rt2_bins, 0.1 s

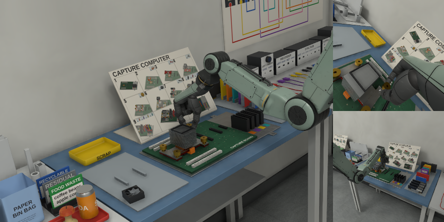R 710 79 883, -1 0 -100, 96 27 -1, 9, tips 20 36 148, 21 73 150, 9 54 76, -14 51 67. Base. Camera -389 1007 1493, 74 -56 -36, -63 -76 -11

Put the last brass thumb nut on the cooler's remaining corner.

0 128 129 126 128 128 128 255 128 128 128 128 128 128 128 128 128 128 128 128 128 128 128
